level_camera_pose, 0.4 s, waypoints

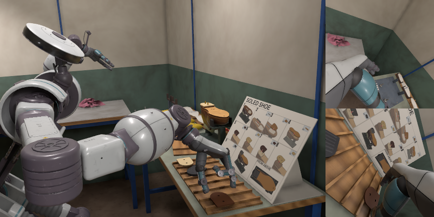R 156 467 860, 11 88 -47, 97 1 25, 48, tips 21 11 153, 21 105 155, 9 54 93. L -351 136 1896, 80 58 -15, 5 -31 -95, 119, tips 21 14 152, 30 -130 154, 6 -130 154. Base. Camera 531, -1 23 97, 100 6 0
R539617465511588453597501525048t500500500i500500500m500500500 L412534724580558485505469405119t500500500i500500500m500500500 B500500500

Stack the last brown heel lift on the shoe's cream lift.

R539621463511587453597501525048
